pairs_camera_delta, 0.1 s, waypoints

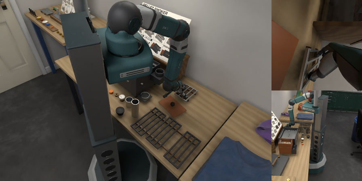R 355 8 1265, 74 53 42, 10 -70 71, 49, tips 15 0 124, 15 85 125, 6 43 74. Base. Camera 1658, 1 -71 -70

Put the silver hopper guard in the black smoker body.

position x=+1 y=+1 z=+0 rotation rx=+0.2 ry=-0.2 rz=+0.6 grip=-8 thumb thumb_x=+0 thumb_y=+9 thumb_z=+1 index index_x=+1 index_y=-6 index_z=+0 middle middle_x=+0 middle_y=+0 middle_z=-2 | base forward=+0 left=+0 turn_left=+0.0
